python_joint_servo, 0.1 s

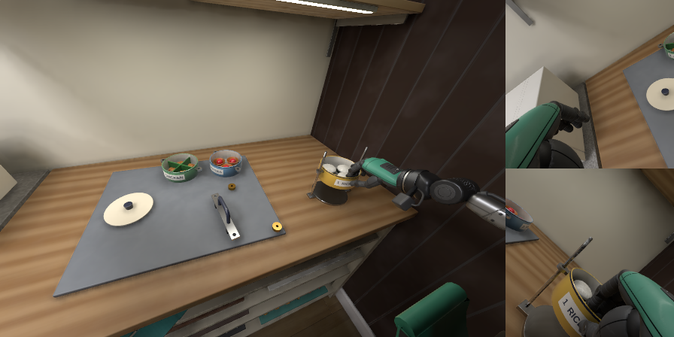R joints 117 126 -114 122 84 -24 -13, 423 -499 116, 48 -5 -88, 88 9 47, 0, tips 15 43 123, 20 57 125, 3 55 124, -12 59 121, -28 54 109. L joints 101 84 -54 124 84 -97 46, 418 331 313, 0 0 -100, -98 -17 0, 96, tips 15 12 123, 21 -106 124, 4 -106 125, -13 -107 122, -28 -104 102. Torso joints 225. Base. Camera 150 -34 461, 74 -32 -59, -36 -93 5
right.servo_j([2.045, 2.206, -1.981, 2.125, 1.460, -0.412, -0.231])
right.gripper.move(0.000)
right.move_thumb(0.015, 0.043, 0.123)
right.move_index(0.020, 0.057, 0.125)
right.move_middle(0.003, 0.055, 0.124)
right.move_ring(-0.012, 0.059, 0.121)
right.move_little(-0.028, 0.054, 0.109)
left.servo_j([1.758, 1.475, -0.945, 2.170, 1.459, -1.694, 0.808])
left.gripper.move(0.096)
left.move_thumb(0.015, 0.012, 0.123)
left.move_index(0.021, -0.106, 0.124)
left.move_middle(0.004, -0.106, 0.125)
left.move_ring(-0.013, -0.107, 0.122)
left.move_little(-0.028, -0.104, 0.102)
torso.move(0.225)
base.move(0.000, 0.000, 0.000)

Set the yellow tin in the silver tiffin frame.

right.servo_j([2.051, 2.202, -2.068, 2.100, 1.445, -0.336, -0.262])
right.move_thumb(0.015, 0.074, 0.106)
right.move_index(0.020, 0.036, 0.114)
right.move_middle(0.004, 0.045, 0.119)
right.move_ring(-0.011, 0.053, 0.119)
right.move_little(-0.028, 0.055, 0.109)
left.servo_j([1.758, 1.476, -0.945, 2.171, 1.460, -1.692, 0.808])
